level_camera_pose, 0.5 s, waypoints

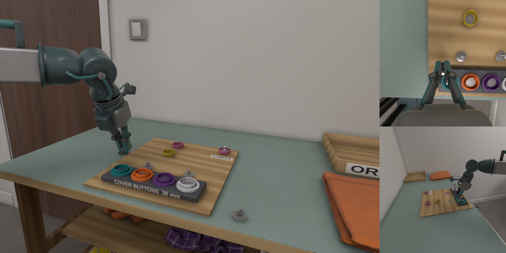R -169 245 626, 12 91 39, 96 0 -28, 5. Camera 320, 1 28 96, 100 -3 0
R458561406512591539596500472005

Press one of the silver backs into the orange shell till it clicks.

R473560390511591539596500471000
